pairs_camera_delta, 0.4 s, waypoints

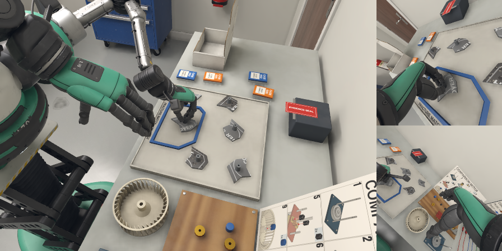R -131 -10 456, -2 67 74, 100 3 0, 96, tips 15 -12 123, 21 106 124, 4 106 125, -13 107 122, -28 104 102. L -11 -28 838, -1 66 75, -83 41 -38, 7, tips 15 -35 125, 24 -57 125, 7 -56 126, -10 -41 61, -22 -40 56. Base. Camera 653, 2 -66 -75

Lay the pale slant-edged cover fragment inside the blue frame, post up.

R: position x=+0 y=+0 z=+0 thumb thumb_x=+0 thumb_y=+0 thumb_z=+0 | L: position x=+0 y=-18 z=-25 rotation rx=-0.1 ry=+3.4 rz=+3.7 grip=-7 thumb thumb_x=+0 thumb_y=-5 thumb_z=-1 index index_x=+0 index_y=+3 index_z=-1 middle middle_x=+0 middle_y=+3 middle_z=-1 ring ring_x=+0 ring_y=+0 ring_z=+1 little little_x=+1 little_y=+1 little_z=+0
